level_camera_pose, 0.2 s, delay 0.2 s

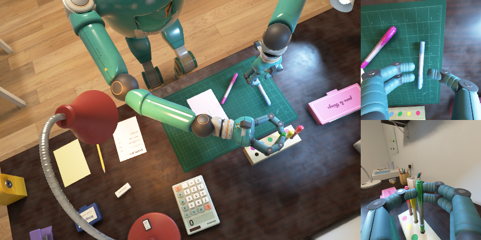R 217 712 206, 98 -2 -19, -19 2 -98, 6, tips 0 -14 129, 12 10 131, -12 10 131. L 198 820 453, 0 100 0, 95 0 31, 22, tips 0 20 129, 12 -19 130, -12 -19 131. Base. Camera 1619, -11 93 35, 99 11 0
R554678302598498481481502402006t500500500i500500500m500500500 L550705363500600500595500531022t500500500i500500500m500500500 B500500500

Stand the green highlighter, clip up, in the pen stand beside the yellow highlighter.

R554680301598498481481502402000t500508495i500493496m500494497 Li500501500m500499500
